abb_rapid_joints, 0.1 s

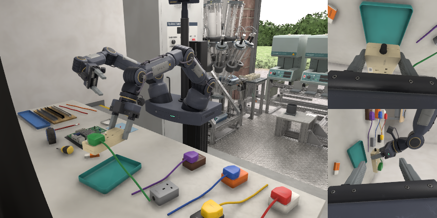R joints 12 57 45 56 13 57 3, 644 31 273, 12 94 -33, -8 34 94, 72. L joints -2 56 -11 42 -12 53 3, 759 275 145, 48 3 -88, -9 100 -1, 66. Torso joints 452. Camera 1241 934 502, -71 -63 -32, -66 75 -3
T_ROB_R: MoveAbsJ [12.0,56.5,45.3,56.5,13.0,57.2,3.3], vmax, fine, tool0;
T_ROB_R: g_MoveTo 72.4;
T_ROB_L: MoveAbsJ [-2.4,55.6,-10.9,41.8,-12.0,53.0,3.3], vmax, fine, tool0;
T_ROB_L: g_MoveTo 65.7;
Set_torso [452.4];

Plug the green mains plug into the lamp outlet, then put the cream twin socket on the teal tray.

T_ROB_L: MoveAbsJ [-1.0,58.7,-11.4,44.6,-12.2,46.5,4.1], vmax, fine, tool0;
T_ROB_L: g_MoveTo 55.5;
